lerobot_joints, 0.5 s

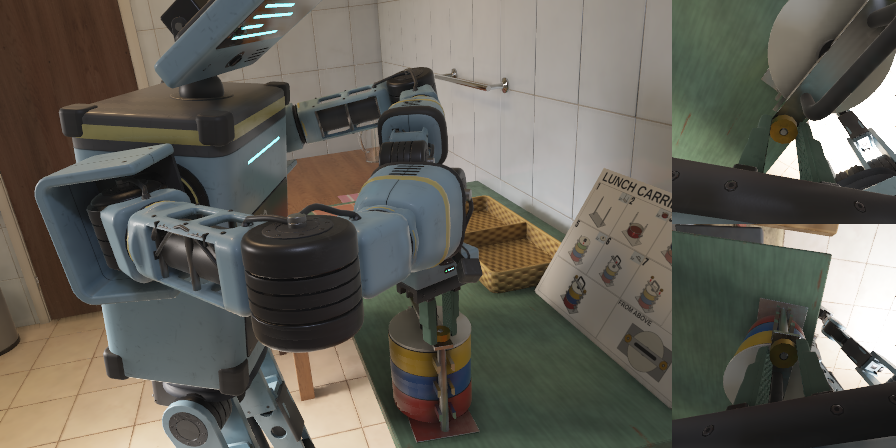R joints 102 41 -97 117 92 -85 -56, 377 -158 1043, -1 -1 -100, -75 -66 1, 27. L joints 107 12 -101 109 96 -79 47, 332 -10 1047, 1 1 -100, -75 -66 -2, 27. Torso joints 518. Base. Camera 397 -837 1482, -21 91 -36, 98 18 -11
{"right_j1.pos": 102.0, "right_j2.pos": 40.6, "right_j3.pos": -97.2, "right_j4.pos": 116.8, "right_j5.pos": 91.9, "right_j6.pos": -85.3, "right_j7.pos": -55.6, "right_grip.pos": 24, "left_j1.pos": 107.1, "left_j2.pos": 11.8, "left_j3.pos": -100.6, "left_j4.pos": 109.3, "left_j5.pos": 95.9, "left_j6.pos": -79.4, "left_j7.pos": 47.1, "left_grip.pos": 24, "t1.pos": 518.3, "forward.pos": 0.0, "left.pos": 0.0, "turn_left.pos": 0.0}

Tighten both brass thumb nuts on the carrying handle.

{"right_j1.pos": 102.0, "right_j2.pos": 40.7, "right_j3.pos": -97.0, "right_j4.pos": 116.9, "right_j5.pos": 91.9, "right_j6.pos": -85.3, "right_j7.pos": -9.3, "right_grip.pos": 20, "left_j1.pos": 105.6, "left_j2.pos": 12.0, "left_j3.pos": -99.0, "left_j4.pos": 109.4, "left_j5.pos": 94.7, "left_j6.pos": -81.1, "left_j7.pos": 1.5, "left_grip.pos": 20, "t1.pos": 518.0, "forward.pos": 0.0, "left.pos": -0.1, "turn_left.pos": 0.0}
